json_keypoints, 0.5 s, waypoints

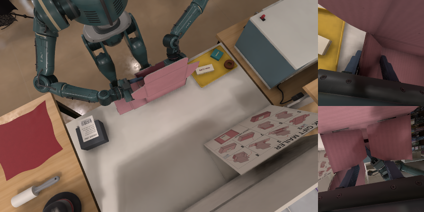R 433 6 941, 3 97 -24, -100 2 -3, 59. L 474 199 900, 51 -3 -86, -3 -100 2, 45. Base. Camera 845 -88 1826, -29 11 -95, 48 87 -4
{"right": {"points": [429.7, -110.3, 970.2, 472.8, 5.2, 942.5, 393.6, 7.0, 940.2]}, "left": {"points": [413.3, 202.1, 1003.9, 473.0, 165.8, 901.0, 475.1, 231.2, 899.9]}, "base": [0.0, 0.0, 0.000]}

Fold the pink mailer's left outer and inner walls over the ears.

{"right": {"points": [430.9, -110.6, 963.4, 474.3, 4.3, 934.4, 396.0, 6.4, 931.4]}, "left": {"points": [415.3, 209.2, 995.8, 475.4, 183.3, 892.7, 476.8, 228.6, 892.1]}}
